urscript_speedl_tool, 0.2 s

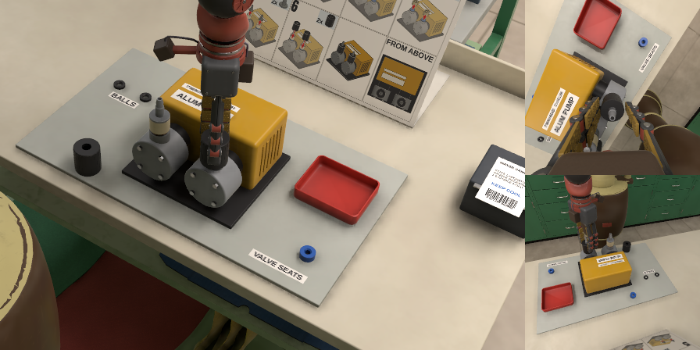R 8 922 964, 0 100 0, 2 0 -100, 52. Camera 1880, 6 72 69, 100 -9 0

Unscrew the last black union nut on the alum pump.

speedl(in_tool([-0.001, 0.000, 0.002, -0.02, 0.01, 2.09]), a=5)
rq_move(154)
